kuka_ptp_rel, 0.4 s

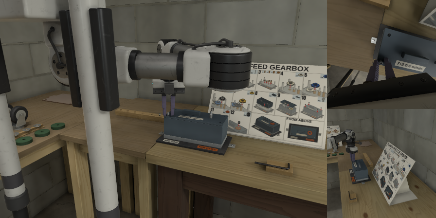R joints 87 90 -88 137 92 -92 -158, 553 -107 109, 0 0 -100, 47 -88 0, 17. Torso joints 640. Base. Camera -237 -459 399, 86 41 -31, 42 -91 -1

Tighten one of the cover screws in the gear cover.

PTP_REL {A1 0.27, A2 -0.42, A3 0.18, A4 -0.03, A5 0.08, A6 -0.06, A7 -4.46}
GRIP(0.0)
